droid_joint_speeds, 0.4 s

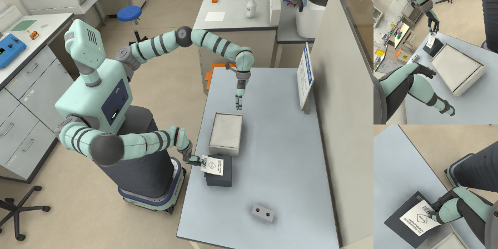R joints 120 46 -123 108 100 -48 -93, 534 -118 907, 79 14 -60, -59 -11 -80, 0, tips 13 33 104, 17 41 105, 3 42 105. L joints 109 47 -119 50 -44 78 75, 634 217 975, 2 16 -99, -7 99 15, 81, tips 13 8 104, 18 -87 105, 3 -87 105. Torso joints 223. Base. Camera 735 -526 1762, -31 55 -78, 94 31 -16

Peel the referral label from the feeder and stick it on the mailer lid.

[0.09, 0.06, 0.17, -0.20, 0.64, -0.31, -0.43, 1.00, 0.000, 0.000, 0.000, 0.000, 0.000, 0.000, 0.000, 0.000, 0.000, 0.01, 0.01, 0.00, 0.02, 0.00, -0.01, 0.01, 0.00, 0.000, 0.000, 0.000, 0.000, 0.000, 0.000, 0.000, 0.000, 0.000, -0.001, 0.000, 0.000, 0.000]
